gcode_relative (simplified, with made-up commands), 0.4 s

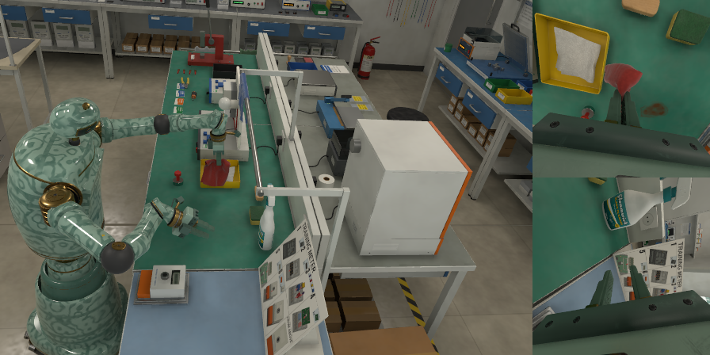R 578 -198 969, 87 0 -50, 50 -2 87, 30. L 630 228 993, 5 1 -100, -1 -100 -1, 4. Base. Camera 538 -1417 2107, 15 80 -58, 99 -12 9

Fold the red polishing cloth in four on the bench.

T2 G91 G1 X6.5 Y42.5 Z9.2 A0.0 B-0.6 C0.0 S5.1
